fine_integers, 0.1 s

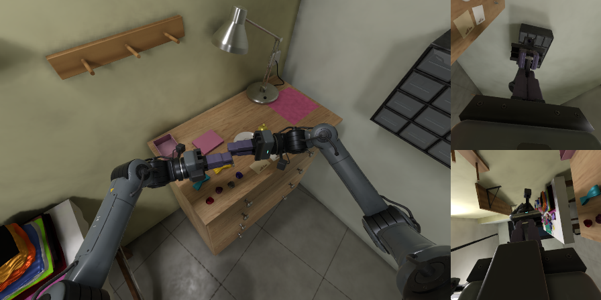R 507 -286 199, 49 87 -1, -1 0 -100, 13. L 487 -254 200, -38 -92 0, 0 0 100, 6. Base. Head -37 55. Camera 218 -44 723, 46 -35 -81, -60 -80 0
50651,-28599,19876,-15377,4070,-3893,1298,48705,-25430,19978,15515,-3050,-3085,585,0,0,0,-6472,9512

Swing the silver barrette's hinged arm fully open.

50429,-29070,19877,-15283,4622,-4570,0,48899,-24992,19967,15529,-2265,-2361,7,-8,5,0,-6452,9512
